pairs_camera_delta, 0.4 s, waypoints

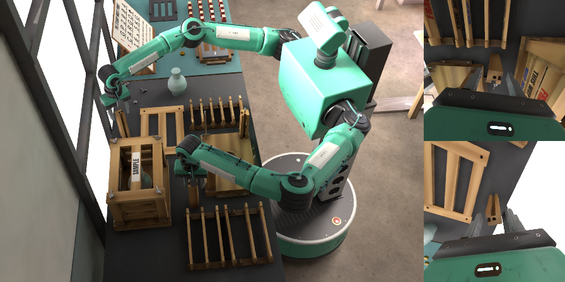R -382 -113 1812, 1 63 78, -81 46 -36, 58. L -69 156 1583, 2 63 78, -100 -2 4, 58. Base. Camera 1472, -2 -63 -77

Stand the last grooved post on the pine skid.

R: position x=+0 y=+14 z=+19 rotation rx=-0.1 ry=-0.1 rz=+0.1 | L: position x=+1 y=+16 z=+20 | base forward=+0 left=+0 turn_left=+0.0
